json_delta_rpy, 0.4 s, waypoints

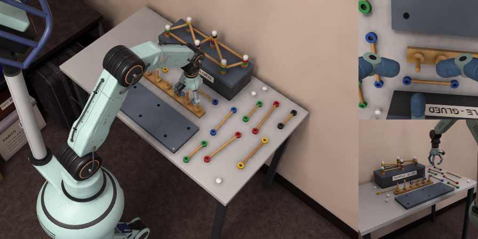R 521 -17 192, -1 0 -100, 38 92 0, 45, tips 0 -31 133, 26 15 133, -26 15 133. Base. Camera -245 -716 1576, 39 39 -83, 70 -71 -1

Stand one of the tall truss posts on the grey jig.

{"arm": {"position": {"x": 57.0, "y": 69.7, "z": -71.8}, "rotation": {"roll": 0.0, "pitch": -0.2, "yaw": -5.5}, "thumb": {"thumb_x": 0.0, "thumb_y": -0.1, "thumb_z": -0.2}, "index": {"index_x": 0.0, "index_y": 0.6, "index_z": 0.1}, "middle": {"middle_x": 0.0, "middle_y": 0.6, "middle_z": 0.1}}}
